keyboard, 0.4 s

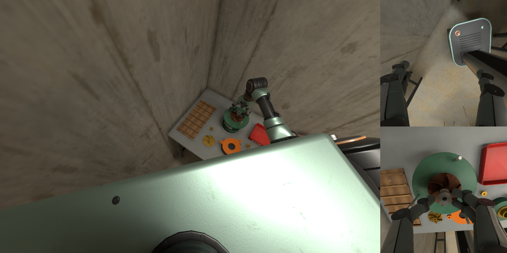R 311 689 434, -1 100 -1, 78 0 -62, 32, tips 0 -25 146, 12 24 147, -12 24 146. L -272 813 -107, 0 100 0, 100 0 -4, 126, tips 0 75 146, 12 -74 147, -12 -74 147. Base. Camera 867, 0 90 44, 100 0 0

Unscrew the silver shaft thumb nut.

R> d1 w1 e24 x1
